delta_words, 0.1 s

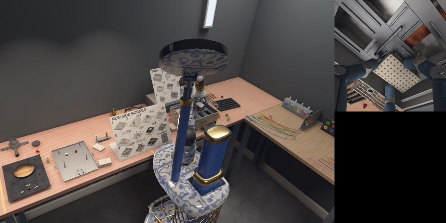R 364 1092 1718, 22 97 8, -72 10 69, 47, tips 0 -30 146, 28 16 146, -29 16 146. Base. Camera 1202, 5 57 82, 100 -8 0

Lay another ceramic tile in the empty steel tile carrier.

R left 2 up 1 tipleft 1 close 15t500502499i494498499m505498499 B500500500
